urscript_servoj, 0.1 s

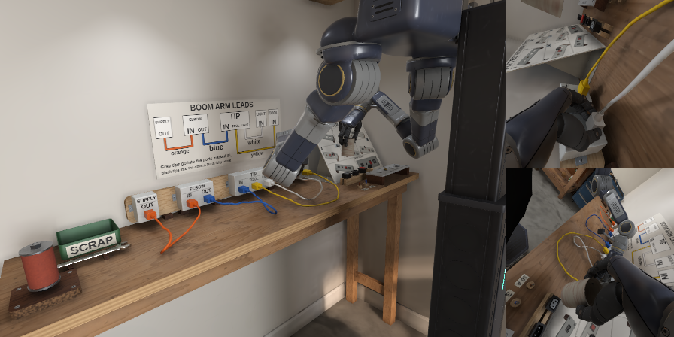R joints 61 47 -37 95 78 -115 -80, 427 -315 1075, 24 0 -97, 1 100 0, 47, tips 16 14 124, 24 75 125, 6 76 125, -10 43 56, -22 41 51. L joints -3 46 -49 62 44 -47 -60, 589 -125 942, 54 -3 -84, 1 100 -3, 23, tips 19 -28 124, 25 -66 126, 5 -65 124, -10 -43 56, -22 -41 51. Torso joints 673. Base. Camera -287 755 1250, 78 -59 -21, -61 -79 -6
servoj([1.0700, 0.8144, -0.6400, 1.6506, 1.3640, -2.0115, -1.3980]) # right
rq_move(130) # right
set_thumb([0.016, 0.014, 0.124]) # right
set_index([0.024, 0.075, 0.125]) # right
set_middle([0.006, 0.076, 0.125]) # right
set_ring([-0.010, 0.043, 0.056]) # right
set_little([-0.022, 0.041, 0.051]) # right
servoj([-0.0562, 0.8091, -0.8548, 1.0800, 0.7729, -0.8270, -1.0450]) # left
rq_move(195) # left
set_thumb([0.019, -0.028, 0.124]) # left
set_index([0.025, -0.066, 0.126]) # left
set_middle([0.005, -0.065, 0.124]) # left
set_ring([-0.010, -0.043, 0.056]) # left
set_little([-0.022, -0.041, 0.051]) # left
set_torso([0.673])
set_base([0.000, 0.000, 0.0000])

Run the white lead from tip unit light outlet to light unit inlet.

servoj([1.0692, 0.8153, -0.6399, 1.6480, 1.3638, -2.0107, -1.3991]) # right
rq_move(171) # right
set_thumb([0.017, 0.027, 0.122]) # right
set_index([0.023, 0.069, 0.124]) # right
set_middle([0.006, 0.070, 0.123]) # right
set_ring([-0.011, 0.042, 0.056]) # right
set_little([-0.021, 0.041, 0.051]) # right
servoj([-0.0623, 0.8142, -0.8534, 1.0678, 0.7677, -0.8217, -1.0391]) # left
rq_move(234) # left
set_thumb([0.022, -0.069, 0.104]) # left
set_index([0.021, -0.042, 0.116]) # left
set_middle([0.005, -0.045, 0.115]) # left
set_ring([-0.010, -0.042, 0.056]) # left
